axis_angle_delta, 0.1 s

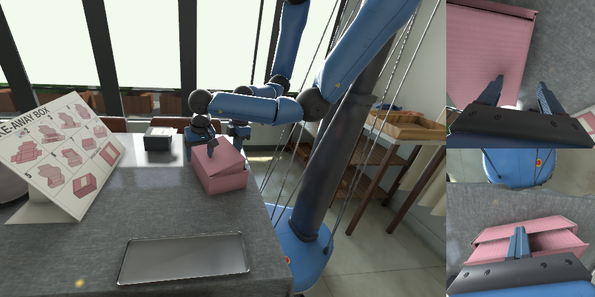R 348 -11 88, 0 0 -100, -11 99 0, 0. L 502 7 100, -3 -25 -97, 99 9 -6, 70. Base. Camera 626 643 489, -28 -83 -48, -96 28 7

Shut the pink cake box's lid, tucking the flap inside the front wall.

right position: -0.1 0.1 0.3; rotation: 0.43 -0.90 -0.10 0.3; gripper: 0.0
left position: -0.2 0.0 -0.7; rotation: 0.18 -0.98 -0.04 0.3; gripper: 7.0
base: 0.0 0.0 0.0
